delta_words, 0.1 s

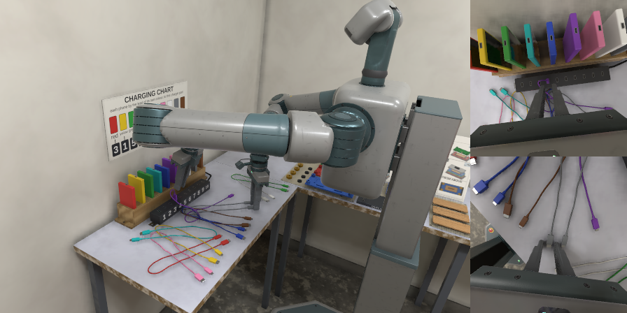R 122 716 1114, 0 100 0, -28 0 96, 28. L -178 616 1072, -24 96 14, 50 0 87, 18. Base. Camera 733, 2 41 91, 100 -6 0

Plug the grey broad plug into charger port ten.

R down 3 tipaway 0 L right 45 up 45 near 19 tipaway 1 tipright 1 open 6 B500500500
